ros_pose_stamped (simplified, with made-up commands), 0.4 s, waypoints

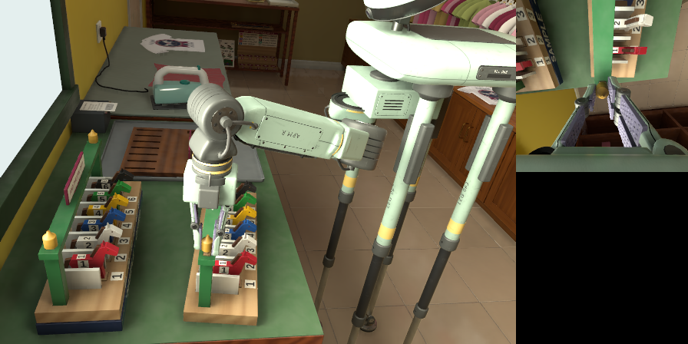R 674 438 1028, 1 0 -100, -98 19 -1, 19. Base. Camera 756 1027 1524, -23 -83 -50, -97 20 10
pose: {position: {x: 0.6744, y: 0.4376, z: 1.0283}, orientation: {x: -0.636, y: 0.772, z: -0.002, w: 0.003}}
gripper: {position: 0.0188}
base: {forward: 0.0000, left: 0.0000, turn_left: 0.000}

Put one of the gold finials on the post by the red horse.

pose: {position: {x: 0.6743, y: 0.4378, z: 1.0158}, orientation: {x: -0.636, y: 0.772, z: -0.002, w: 0.003}}
gripper: {position: 0.0099}
base: {forward: -0.0001, left: 0.0000, turn_left: 0.000}
